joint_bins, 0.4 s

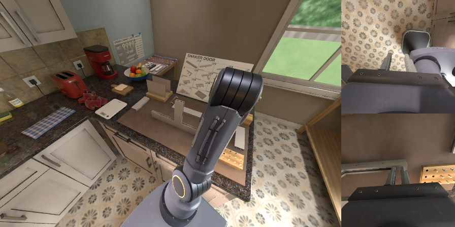R joints 17 3 -54 112 -5 47 7, 166 -533 1007, 0 -1 -100, -97 -26 0, 14. L joints -9 -31 -15 127 -28 82 0, 199 331 1126, 0 0 -100, 0 -100 0, 36. Torso joints 576. Base. Head -46 45. Camera 26 -55 1593, 49 -51 -70, -72 -69 0

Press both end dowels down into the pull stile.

124 120 129 124 118 136 137 33 128 128 127 128 128 128 127 83 128 128 128 128 128 128
